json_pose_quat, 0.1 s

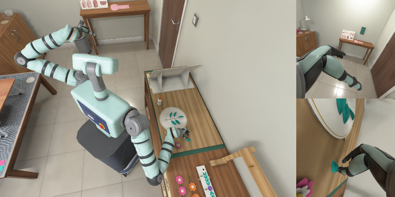R 284 -500 37, 2 -67 -74, 100 8 -5, 7, tips 13 26 104, 13 53 106, 5 37 62. L 328 387 540, 80 -17 -57, -21 -98 0, 81, tips 13 10 103, 18 -89 104, 3 -89 105. Base. Camera -171 -441 1065, 45 31 -83, 59 -81 1
{"right": {"position": [0.284, -0.500, 0.037], "rotation": [0.247, 0.626, 0.693, -0.258], "gripper": 0.007, "thumb": [0.013, 0.026, 0.104], "index": [0.013, 0.053, 0.106], "middle": [0.005, 0.037, 0.062]}, "left": {"position": [0.328, 0.387, 0.540], "rotation": [0.048, 0.881, -0.094, 0.460], "gripper": 0.081, "thumb": [0.013, 0.010, 0.103], "index": [0.018, -0.089, 0.104], "middle": [0.003, -0.089, 0.105]}, "base": [0.000, 0.000, 0.000]}

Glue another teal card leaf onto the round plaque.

{"right": {"position": [0.285, -0.511, 0.023], "rotation": [0.248, 0.623, 0.696, -0.257], "thumb": [0.013, 0.025, 0.105], "index": [0.013, 0.054, 0.106]}, "left": {"rotation": [0.047, 0.882, -0.094, 0.460]}}
